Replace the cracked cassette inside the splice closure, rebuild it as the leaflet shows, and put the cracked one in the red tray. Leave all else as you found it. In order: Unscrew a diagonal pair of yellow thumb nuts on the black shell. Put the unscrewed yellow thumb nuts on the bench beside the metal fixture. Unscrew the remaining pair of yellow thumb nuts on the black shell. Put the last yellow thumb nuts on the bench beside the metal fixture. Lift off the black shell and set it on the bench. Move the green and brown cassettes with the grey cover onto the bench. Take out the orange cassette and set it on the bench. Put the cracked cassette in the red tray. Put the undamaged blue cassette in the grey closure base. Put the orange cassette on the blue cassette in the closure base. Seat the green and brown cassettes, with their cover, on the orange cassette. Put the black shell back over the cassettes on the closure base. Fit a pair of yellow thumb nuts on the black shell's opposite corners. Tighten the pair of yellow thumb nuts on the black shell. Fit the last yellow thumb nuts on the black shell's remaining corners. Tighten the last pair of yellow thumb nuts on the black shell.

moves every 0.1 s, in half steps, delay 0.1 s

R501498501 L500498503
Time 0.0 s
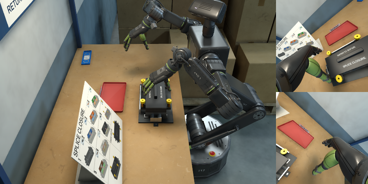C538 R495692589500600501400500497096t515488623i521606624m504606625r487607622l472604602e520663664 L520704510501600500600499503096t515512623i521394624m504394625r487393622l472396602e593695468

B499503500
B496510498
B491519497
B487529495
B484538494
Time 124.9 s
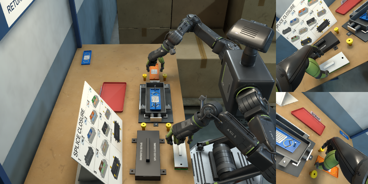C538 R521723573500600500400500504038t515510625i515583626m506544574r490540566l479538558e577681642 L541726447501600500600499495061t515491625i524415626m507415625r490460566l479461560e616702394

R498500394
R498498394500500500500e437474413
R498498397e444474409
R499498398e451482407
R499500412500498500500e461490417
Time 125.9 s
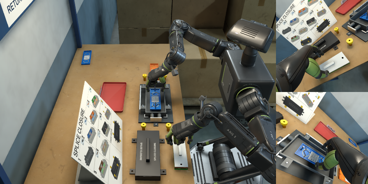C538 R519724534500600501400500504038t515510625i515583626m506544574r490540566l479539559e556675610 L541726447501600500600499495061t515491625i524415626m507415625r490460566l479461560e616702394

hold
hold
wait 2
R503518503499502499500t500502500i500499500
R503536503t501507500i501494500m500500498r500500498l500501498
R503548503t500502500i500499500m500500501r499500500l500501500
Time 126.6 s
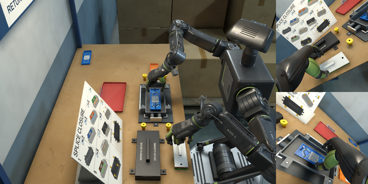C538 R519726534501600500400501504037t515511625i515583626m506544574r490540566l479539559e555677610 L541726447501600500600499495061t515491625i524415626m507415625r490460566l479461560e616702394

R503550503t500506499i500494499m500500499r500500498l500500499
R501544501t500498500i500502500m500500501r500500501l500500501
R501532501i500502500
R501516501
Rt500498500
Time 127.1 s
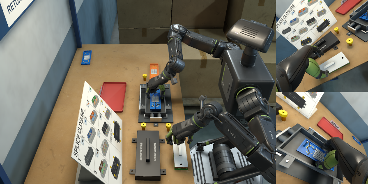C538 R519737534501600500400501504034t515513624i515581626m506544574r490540566l478539559e553682610 L541726447501600500600499495061t515491625i524415626m507415625r490460566l479461560e616702394

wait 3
Rt500504500i500496500
Rt501508499i501492499m500500497r500500497l501500498
R501492501
R501474501t500508499m500500497r500500497l501500497
R501458501m500500497r500500497e507474501
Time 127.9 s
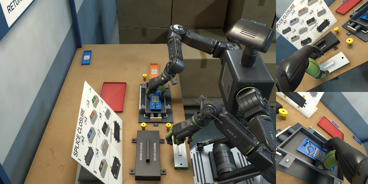C538 R519736534501600500400501504033t515514624i516580625m506544571r490540563l479539557e554681610 L541726447501600500600499495061t515491625i524415626m507415625r490460566l479461560e616702394

R503450503i500493500m500500497r500500497l500500498e508470500
R500450503m500500497r500500497l500500498e508474500
R500454503
R501468501m500500497r500501498l500501498
R501484501
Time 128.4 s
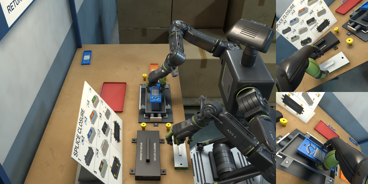C538 R519725535501600500400501504033t515514624i515581626m507544567r490540560l479539554e555676610 L541726447501600500600499495061t515491625i524415626m507415625r490460566l479461560e616702394

hold
Rt501507500m500501499r499501499l500501499
hold
hold
R477496506
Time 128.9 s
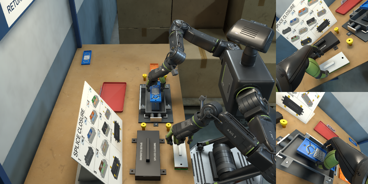C538 R519724534501600500400501504034t515514625i515581626m506545565r490542558l478541552e556675610 L541726447501600500600499495061t515491625i524415626m507415625r490460566l479461560e616702394

R451494513
R422494519
R404494524e494510494
R396496524499502501500e491510486
R396502524e486516475
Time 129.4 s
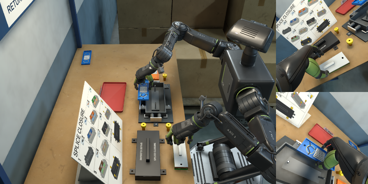C538 R497723539501600500400501505034t515514625i515581626m506545565r490542558l478541552e554678608 L541726447501600500600499495061t515491625i524415626m507415625r490460566l479461560e616702394

R396510524e484522470
R396516524e483524463
R400522522500502503500
R404524521
R424520518 L501498501
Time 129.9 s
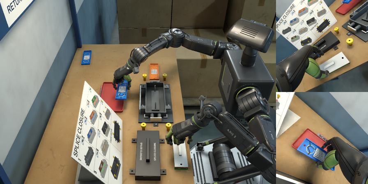C538 R469728546501600500400501506034t515514625i515581626m506545565r490542558l478541552e549685597 L541726447501600500600499495061t515491625i524415626m507415625r490460566l479461560e616702394

R446512512
R472504506
hold
hold
hold
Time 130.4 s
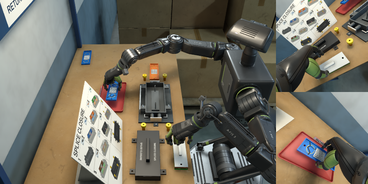C538 R462730547500600500400500506034t515514625i515581626m506545565r490542558l478541552e548688592 L541726447501600500600499495061t515491625i524415626m507415625r490460566l479461560e616702394

hold
hold
hold
R504496501
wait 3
R501514501
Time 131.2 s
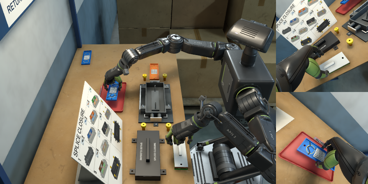C538 R462730547500600500400500506034t515514625i515581626m506545565r490542558l478541552e548688592 L541726447501600500600499495061t515491625i524415626m507415625r490460566l479461560e616702394

R503530500
R503542503
R503542503
R501534501
R501520501
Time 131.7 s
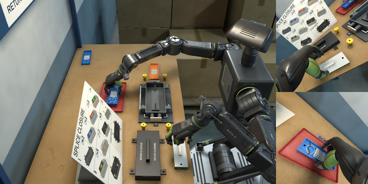C538 R462738547500600500400500506034t515514625i515581626m506545565r490542558l478541552e548692593 L541726447501600500600499495061t515491625i524415626m507415625r490460566l479461560e616702394

R501508501
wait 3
Rt500504500i500496500
Rt501500500i500499500
Rt500498500i500502500
Rt500496500i500504500
hold
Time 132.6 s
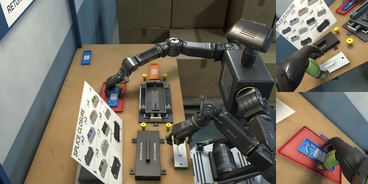C538 R462741547500600500400500506036t515512625i515582626m506545565r490542558l478541552e547694593 L541726447501600500600499495061t515491625i524415626m507415625r490460566l479461560e616702394

Rt500497500i500502500m500500502r500500501l500500501
Rm500499505r500499504l500500503
Rm500500506l501498505
Rm500500506r500500504
Rm500500505r500501503l500500502
